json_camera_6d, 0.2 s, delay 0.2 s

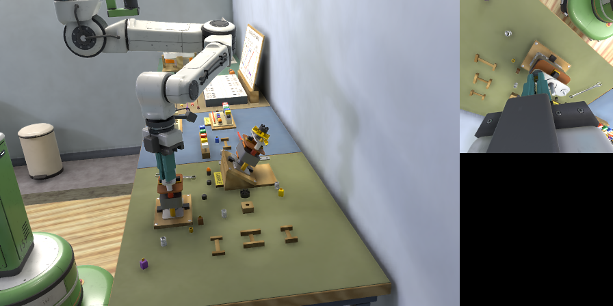R -157 54 1074, 6 91 40, -77 -21 61, 9. Base. Camera 608, -6 -91 -40
{"arm": {"position": [-0.157, 0.054, 1.074], "rotation": [-0.640, 0.345, -0.687, -0.766, -0.212, 0.607], "gripper": 0.009}, "base": [0.000, 0.000, 0.000]}

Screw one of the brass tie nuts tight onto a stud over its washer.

{"arm": {"position": [-0.157, 0.054, 1.075], "rotation": [-0.998, 0.057, 0.029, 0.004, -0.399, 0.917], "gripper": 0.000}, "base": [0.000, 0.000, 0.000]}
